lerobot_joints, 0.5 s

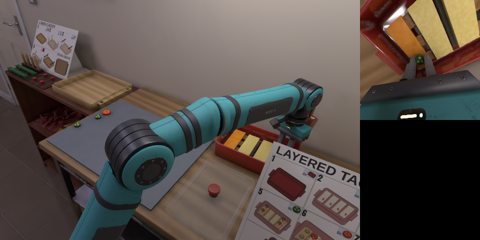R joints 3 25 70 0 85 -4, 902 -51 56, 0 0 -100, -1 100 0, 22. Camera 208 -360 620, 48 67 -57, 82 -56 3
{"j1.pos": 3.5, "j2.pos": 24.6, "j3.pos": 69.8, "j4.pos": 0.0, "j5.pos": 85.4, "j6.pos": -4.2, "grip.pos": 20}

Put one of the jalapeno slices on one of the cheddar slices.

{"j1.pos": 3.5, "j2.pos": 24.6, "j3.pos": 70.1, "j4.pos": 0.0, "j5.pos": 85.1, "j6.pos": -4.2, "grip.pos": 30}
